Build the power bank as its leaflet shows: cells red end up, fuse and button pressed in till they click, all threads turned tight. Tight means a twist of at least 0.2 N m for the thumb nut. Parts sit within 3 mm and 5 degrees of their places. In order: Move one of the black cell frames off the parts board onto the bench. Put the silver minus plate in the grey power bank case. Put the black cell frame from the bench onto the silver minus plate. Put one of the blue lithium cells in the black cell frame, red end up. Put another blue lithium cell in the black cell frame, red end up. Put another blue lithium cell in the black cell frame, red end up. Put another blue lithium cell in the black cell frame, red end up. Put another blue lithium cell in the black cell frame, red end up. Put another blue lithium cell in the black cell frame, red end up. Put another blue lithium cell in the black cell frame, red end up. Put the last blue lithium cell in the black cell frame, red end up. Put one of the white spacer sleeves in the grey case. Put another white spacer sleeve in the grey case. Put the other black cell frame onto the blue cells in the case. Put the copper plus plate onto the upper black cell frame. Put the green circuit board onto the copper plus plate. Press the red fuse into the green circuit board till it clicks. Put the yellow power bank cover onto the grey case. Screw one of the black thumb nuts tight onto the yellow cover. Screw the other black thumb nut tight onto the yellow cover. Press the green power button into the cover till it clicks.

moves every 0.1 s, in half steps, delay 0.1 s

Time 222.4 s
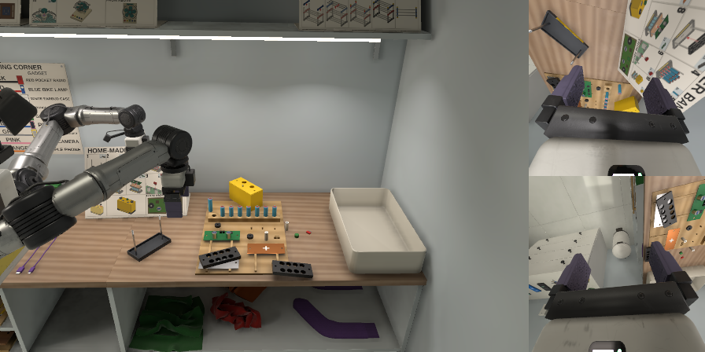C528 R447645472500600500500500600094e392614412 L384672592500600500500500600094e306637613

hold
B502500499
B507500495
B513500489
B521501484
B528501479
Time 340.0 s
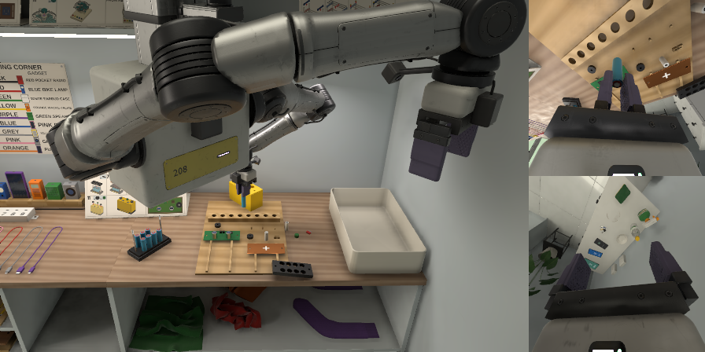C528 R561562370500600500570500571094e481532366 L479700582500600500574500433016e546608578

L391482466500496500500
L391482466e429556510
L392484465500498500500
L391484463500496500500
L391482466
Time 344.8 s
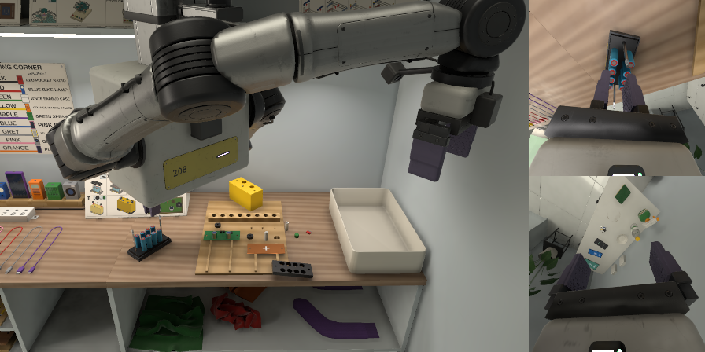C528 R561562370500600500570500571094e481532366 L405704557500600501579501439026e483638572

L600492503
L607506503497502499500
L609512503497502499500
L609516503500504500500
L606518502500504500500
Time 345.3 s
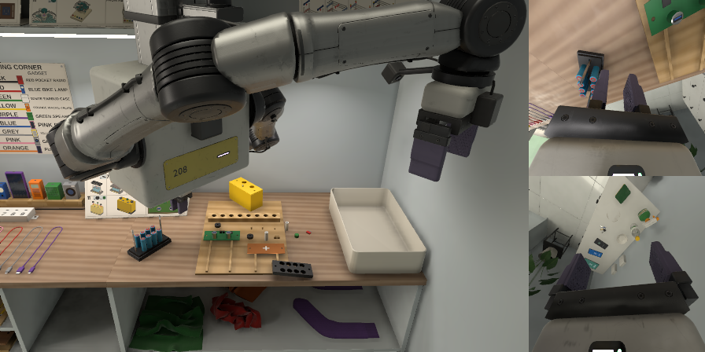C528 R561562370500600500570500571094e481532366 L432705558500600500577500437026e508634577

L605520503e593482497
L606520504499504498500
L605518503
L605518503500504500500
L607518503
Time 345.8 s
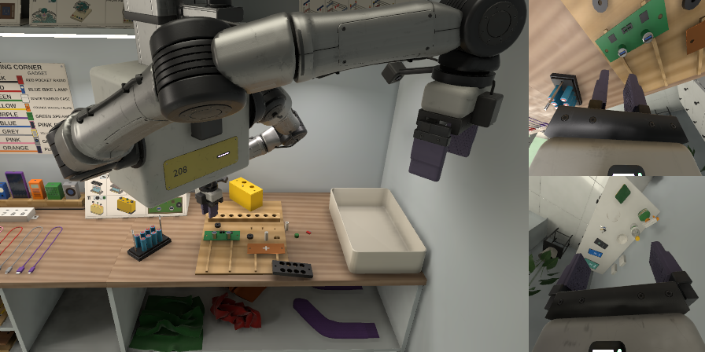C528 R561562370500600500570500571094e481532366 L460710558500600500575500434026e531627576

L607518503500502500500
L605520503500502500500
L605522503500504500500
L605526503
L603530503500504500500
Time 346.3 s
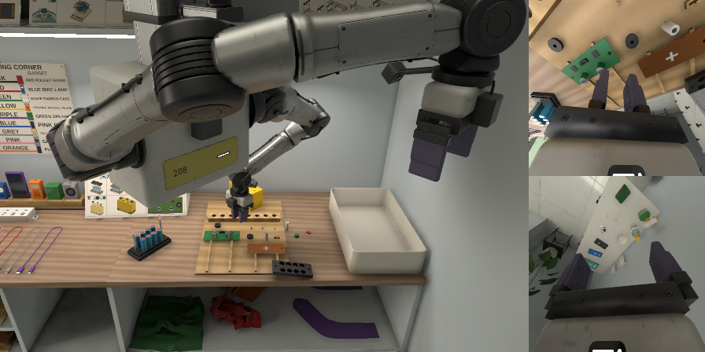C528 R561562370500600500570500571094e481532366 L488715559500600500573500432026e548616574

L598534502
L589534502500502500500
L569528503
L547518503500502500500
L522510500
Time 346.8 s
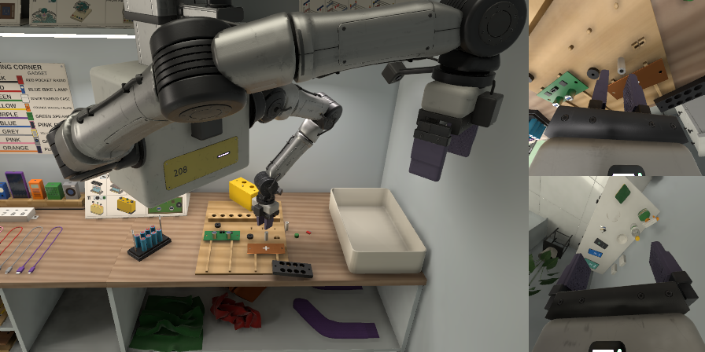C528 R561562370500600500570500571094e481532366 L508723559500600500572500431026e555610571

hold
L500500500
hold
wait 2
L498516501
L498528501
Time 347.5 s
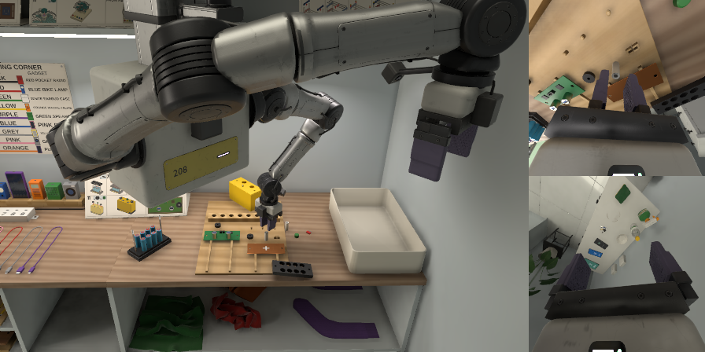C528 R561562370500600500570500571094e481532366 L509723559500600500572500431026e555611571

L497532499
L500526500
L500516500
L500508500
L500504500
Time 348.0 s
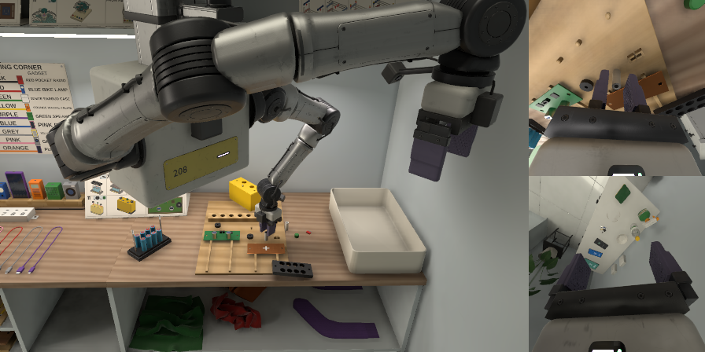C528 R561562370500600500570500571094e481532366 L509730559500600500572500431026e553616570

hold
L500500500
L500500500500500500474
hold
hold
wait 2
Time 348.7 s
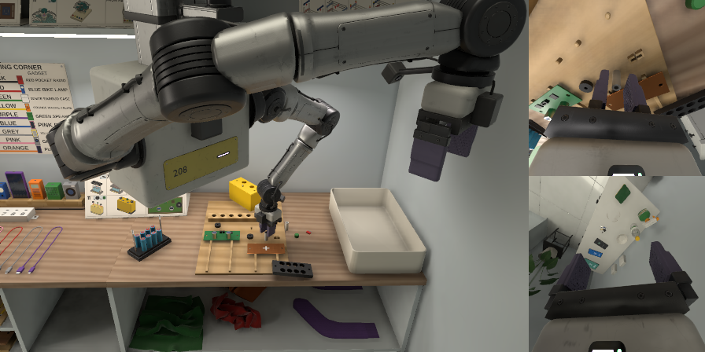C528 R561562370500600500570500571094e481532366 L509730559500600500572500431018e553616570

hold
hold
hold
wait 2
L498480501
L491460500
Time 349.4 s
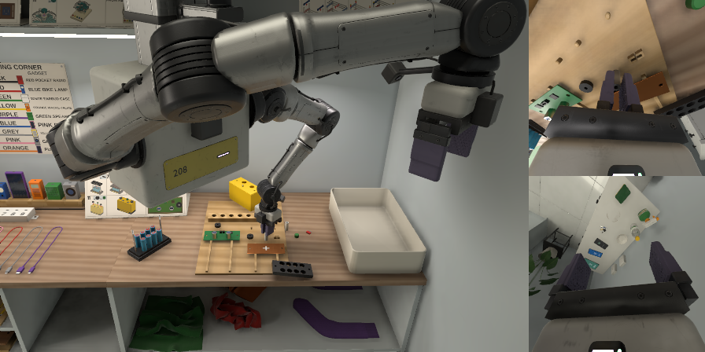C528 R561562370500600500570500571094e481532366 L509729559500600500572500431012e553615571

L467442501500498500500
L439438500e499486507
L417440500500498500500
L407448498499498498500
L397458501500496500500
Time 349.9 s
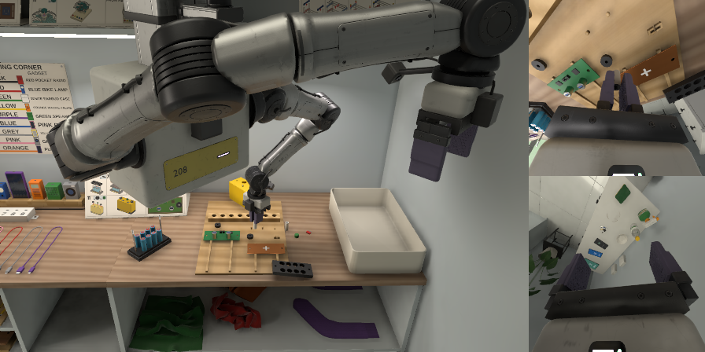C528 R561562370500600500570500571094e481532366 L493714560500600500573500432012e551612573

L393468501500496500500
L393474501500496500500
L392480499
L392482499500498500500
L392482499500496500500
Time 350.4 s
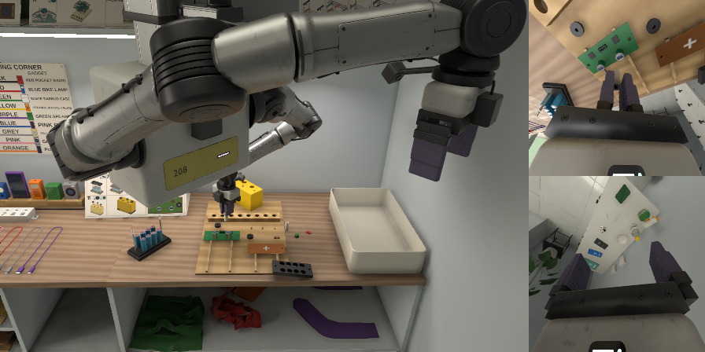C528 R561562370500600500570500571094e481532366 L465707560500600500575500434012e535623577

L391482502e420540505
L391482502500496500500e416538503
L392482499
L392482499501496502500
L393484501
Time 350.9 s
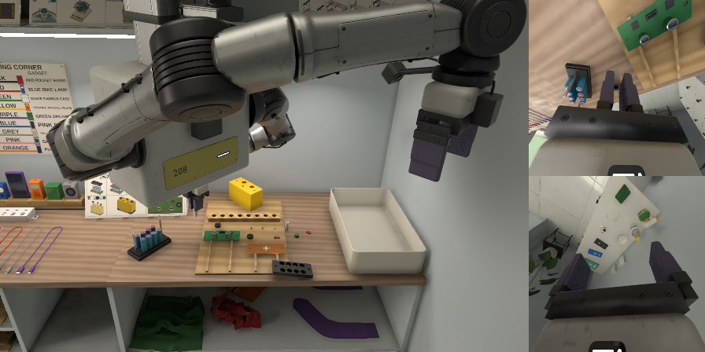C528 R561562370500600500570500571094e481532366 L436702560500600500577500437012e512632578

L393486501500498500500
L393490501500498500500
L399496500500496500500
L426504500e432514481
L453508500
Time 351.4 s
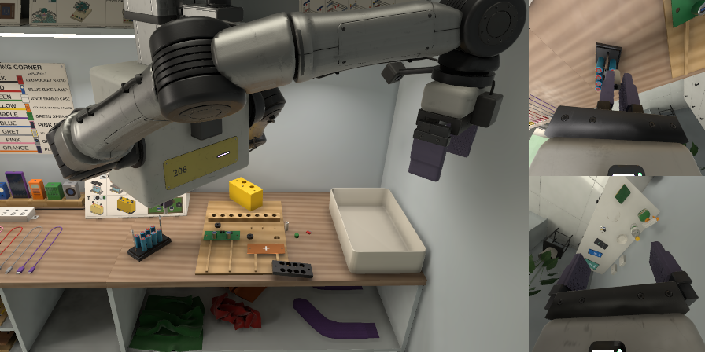C528 R561562370500600500570500571094e481532366 L410701560500600500579500439012e489635576

L478508500
hold
hold
hold
hold
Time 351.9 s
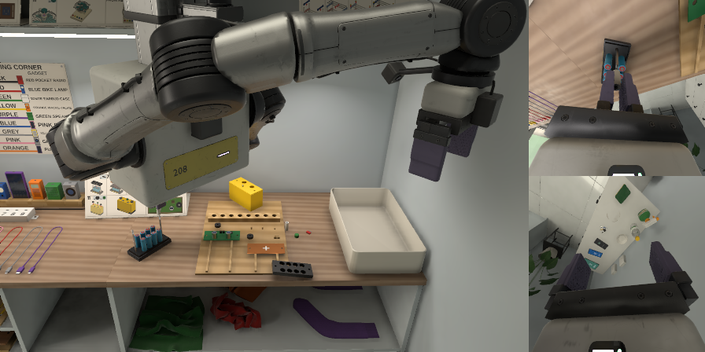C528 R561562370500600500570500571094e481532366 L408702560500600500579500438012e486636574

L502504499
L501508497
L501512497500498500500
L499512498
L500512500
L500510500
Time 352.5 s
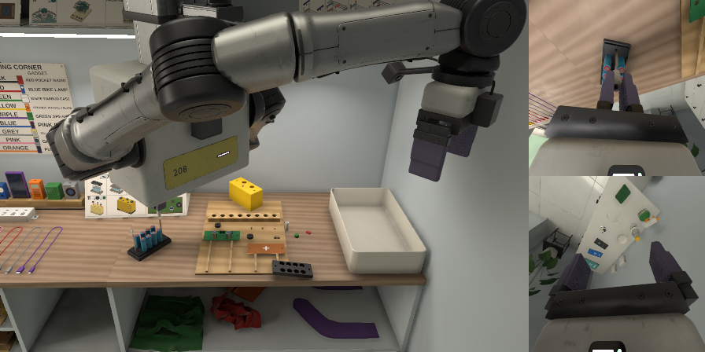C528 R561562370500600500570500571094e481532366 L408704560500600500579500439012e486637574

L500510500
L500512500
L500512500
L502510499
L500510500
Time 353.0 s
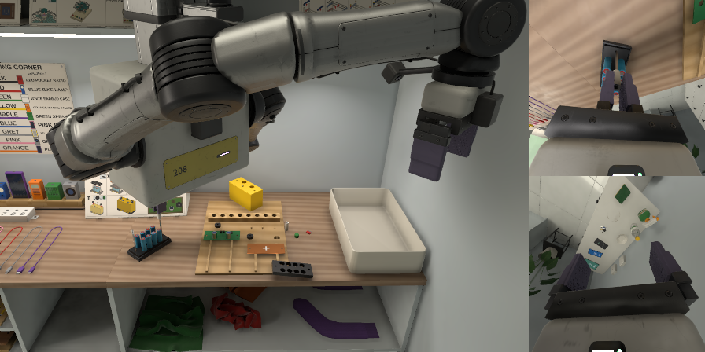C528 R561562370500600500570500571094e481532366 L408707560500600500579500439012e485638573

L501510502
hold
L500502500
L500500500
hold
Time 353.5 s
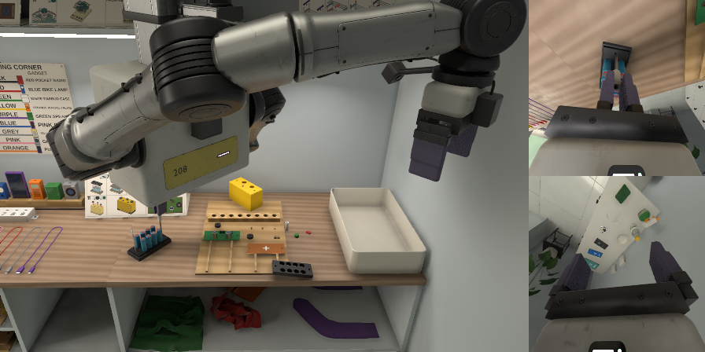C528 R561562370500600500570500571094e481532366 L408708560500600500579500439012e485638572

L500502500
L500514500
L500530500
L500544500
L500552500
L500552500
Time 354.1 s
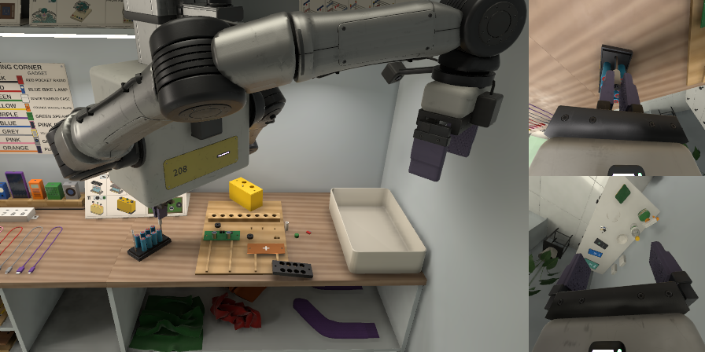C528 R561562370500600500570500571094e481532366 L408714560500600500579500439012e484640571

L502548499
L500536500
L500524500
L500512500
L500508500500500500510
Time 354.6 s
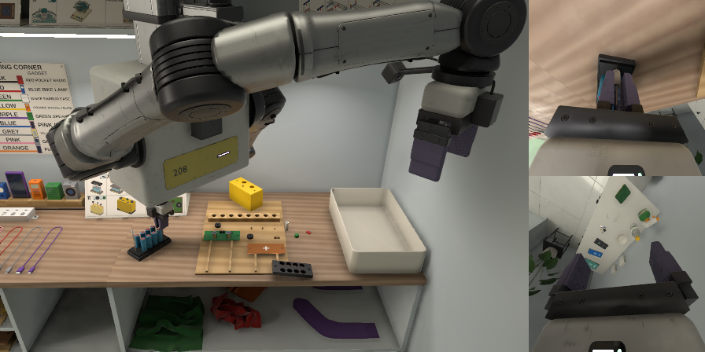C528 R561562370500600500570500571094e481532366 L408725560500600500579500439012e481644567

L500504500500500500507
hold
hold
hold
hold
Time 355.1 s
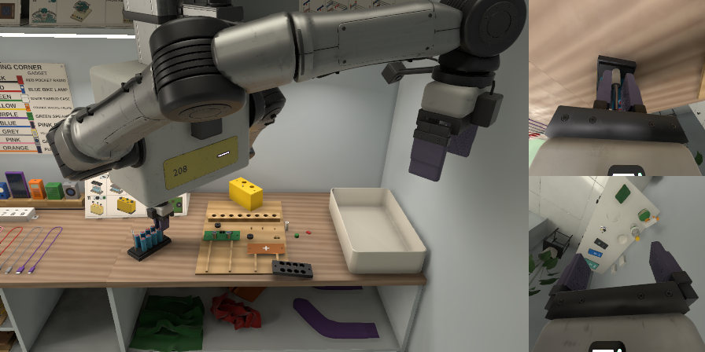C528 R561562370500600500570500571094e481532366 L408726560500600500579500439019e481644566

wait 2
L500474500e510498506
L500448500
L498422501
L504408503500502500506
L527416504
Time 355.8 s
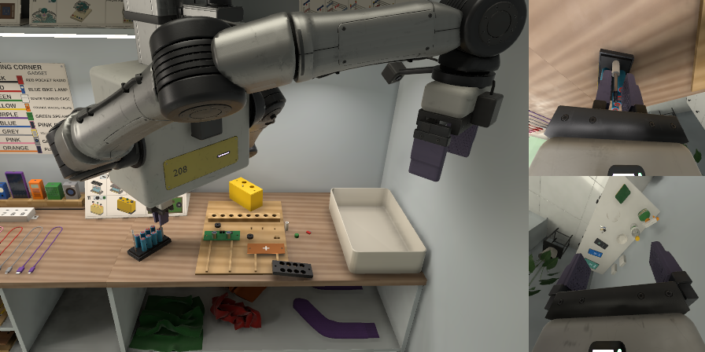C528 R561562370500600500570500571094e481532366 L408714560500600500579500439019e485639572

L558438508
L585468513499502498500
L599490514e595482519
L607506515500502500500e599484510
L608514514500504500500e598480506
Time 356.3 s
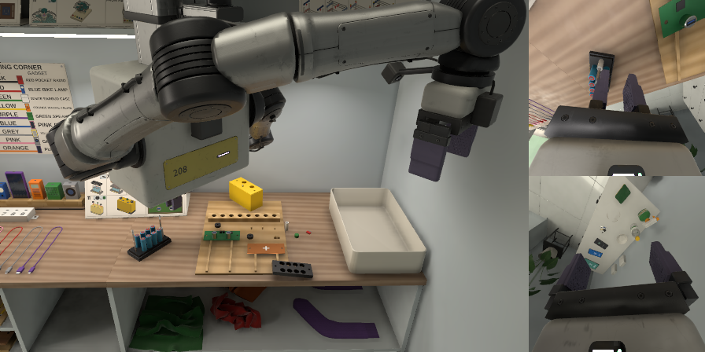C528 R561563370500600500570500571094e481532366 L426703563500600500578500438025e506633578

L607516515e594474504
L607518515
L607518515500502500500
L607520515499504498500
L604520514
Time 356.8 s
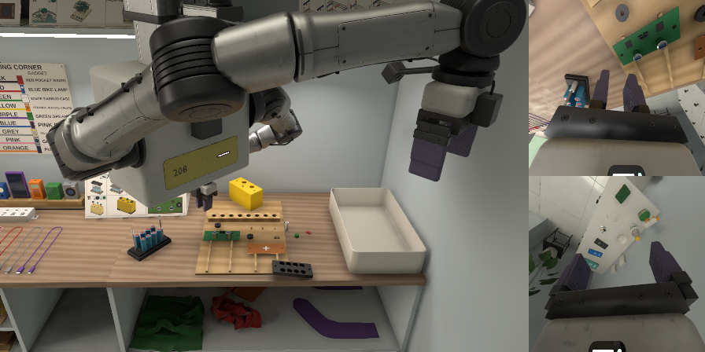C528 R561562370500600500570500571094e481532366 L454707566500600500577500436025e529625578

L604518514500502500500
L607518515500502500500
L607518515500504500500
L605518516
L605518516500502500500
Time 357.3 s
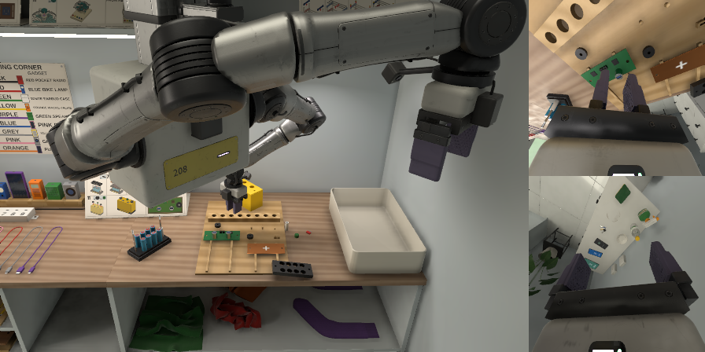C528 R561562370500600500570500571094e481532366 L482712570500600500575500434025e547613576

L605520516500502500500
L604522514500504500500
L604526514
L602528515500502500500
L599534514500502500500
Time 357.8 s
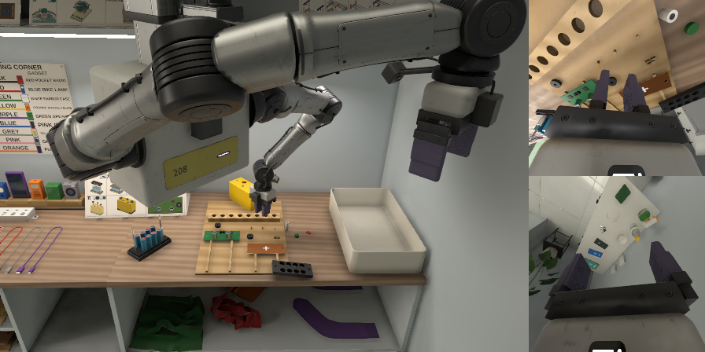C528 R561562370500600500570500571094e481532366 L509718574500600500573500432025e556604573

L589534511
L567528508500502500500
L547520508
L522510504
hold
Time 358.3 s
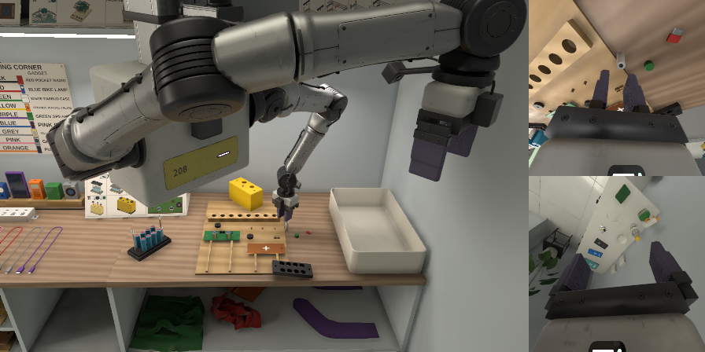C528 R561562370500600500570500571094e481532366 L528725577500600500572500431025e558603571

L500500500
hold
L500502500
L498514501
L498528501
L499530498e495530494
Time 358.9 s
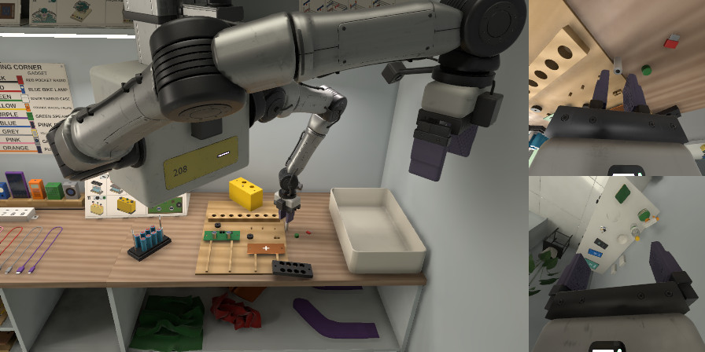C528 R561562370500600500570500571094e481532366 L528728577500600500572500431025e557606571

L501526497
L502516499
L499508503
hold
hold
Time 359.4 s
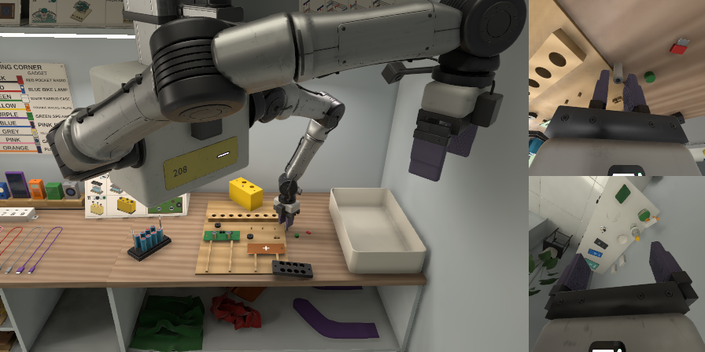C528 R561562370500600500570500571094e481532366 L528732577500600500572500431025e556610570

L500500500500500500475
hold
hold
hold
hold
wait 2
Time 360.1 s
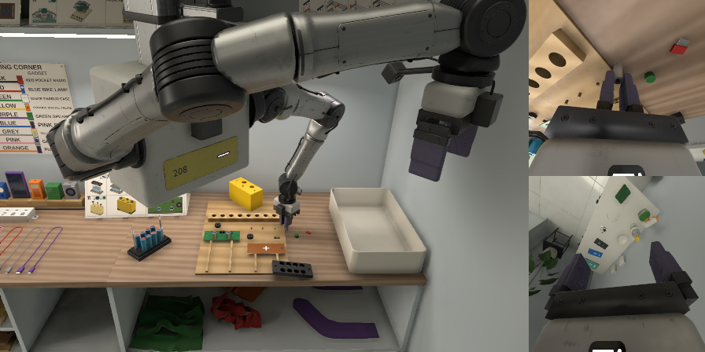C528 R561562370500600500570500571094e481532366 L528732577500600500572500431012e556610570

hold
L500484500
L497464499
L482442496
L461428489
L435430479
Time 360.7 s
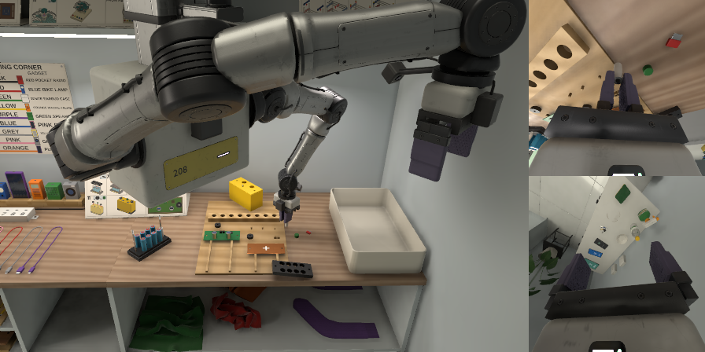C528 R561562370500600500570500571094e481532366 L525723576500600500572500431012e559601571

L417440473500498500500
L403456469
L396466468498498501500
L394478469498498501500
L393484467500498500500
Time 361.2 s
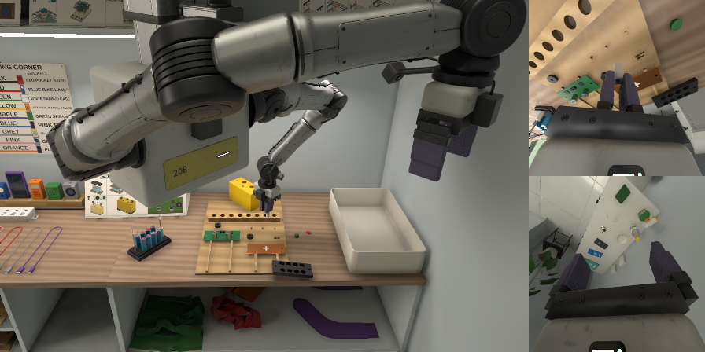C528 R561562370500600500570500571094e481532366 L502710569500600500573500432012e555604573

L393488467500498500500
L392488465500498500500
L393490467500496500500e442566505
L393490467e436568502
L395490466
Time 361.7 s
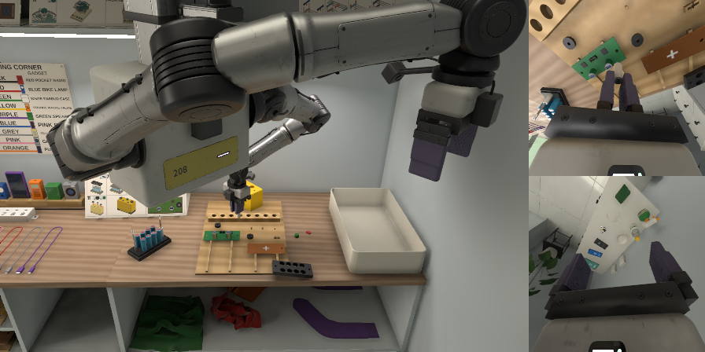C528 R561562370500600500570500571094e481532366 L474707560500600500575500434012e541620576

L394488469500498500500
L393488467
L393488467500498500500
L393488467500498500500
L393488467500498500500e404544488
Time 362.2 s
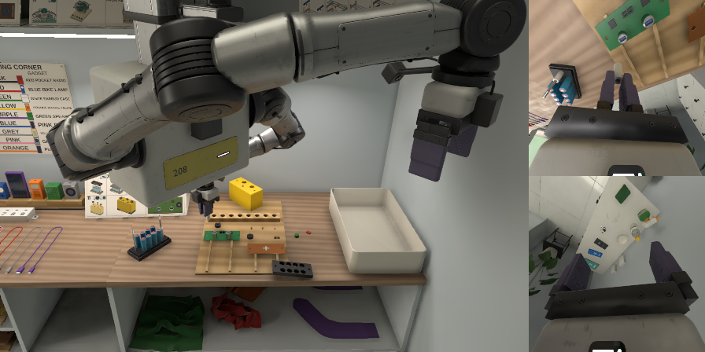C528 R561562370500600500570500571094e481532366 L446704552500600500576500435012e518634576

L393488467500496500500e401540483
L395488466
L396488468
L393490467501498502500
L393490467
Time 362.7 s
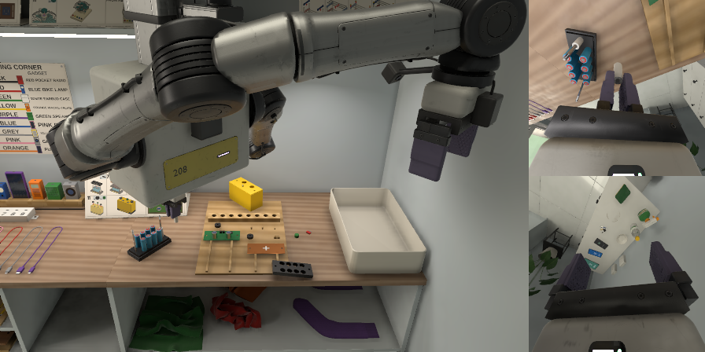C528 R561562370500600500570500571094e481532366 L419701543500600500578500437012e491641571

L393492467500498500500e399512464
L396498468500498500500e402510458
L403502469e408504457
L427508477501498502500e431502466
L452510486
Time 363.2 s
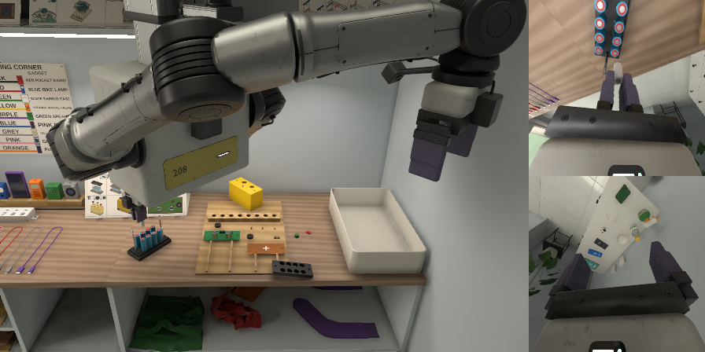C528 R561562370500600500570500571094e481532366 L394700536500600500579500438012e470643563

L478510493
hold
hold
hold
hold
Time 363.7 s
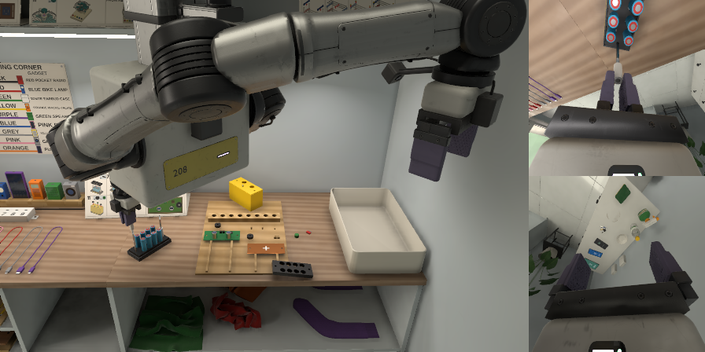C528 R561562370500600500570500571094e481532366 L387702534500600500579500439012e464643560

L501504502
L501508502
L501510502
L500510500
L500512500
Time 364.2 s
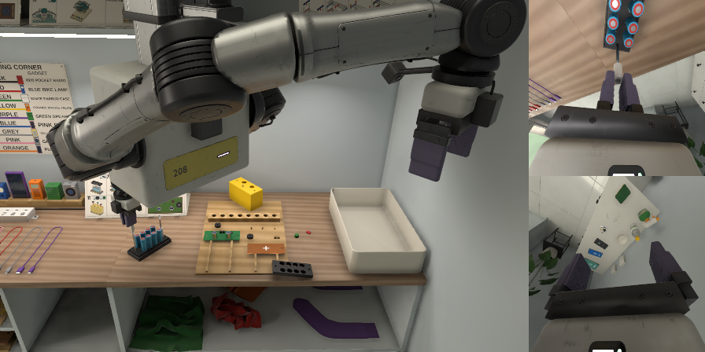C528 R561562370500600500570500571094e481532366 L388703534500600500579500439012e464644559

L500512500
L500510500
L498510501
L498510501
L500510500
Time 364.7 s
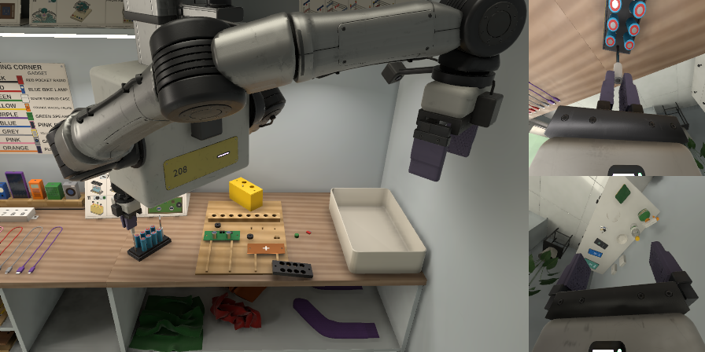C528 R561562370500600500570500571094e481532366 L387706534500600500579500439012e464644558

L501510502
L501510502
L500506500
hold
hold
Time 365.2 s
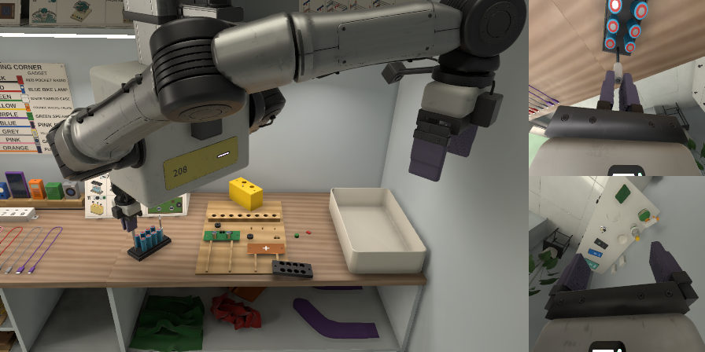C528 R561562370500600500570500571094e481532366 L387708534500600500579500439012e464645558

L500516500
L500532500
L502546499
L500552500
L500554500
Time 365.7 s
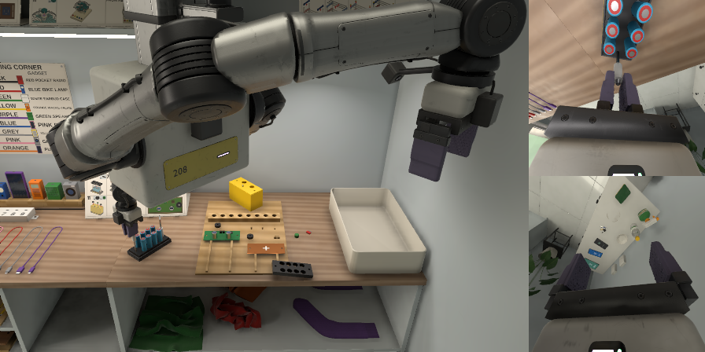C528 R561562370500600500570500571094e481532366 L387717534500600500579500439012e463647555

L500546500500500500500
L500534500
L500524500
L501514502
L500508500500500500510
